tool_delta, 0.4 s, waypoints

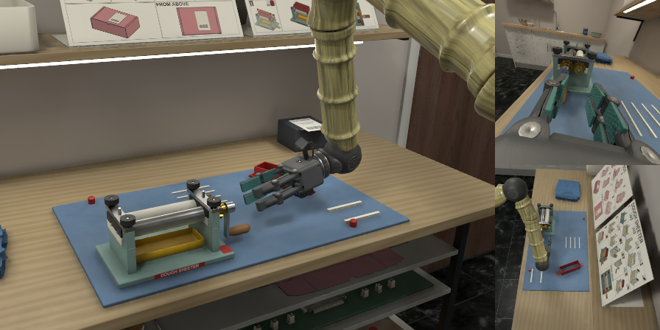R 31 474 1041, -84 22 -49, -47 15 87, 42. Base. Camera 562, 1 37 93, 100 -3 0

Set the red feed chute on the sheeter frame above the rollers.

R499567432479443544513 B500500500
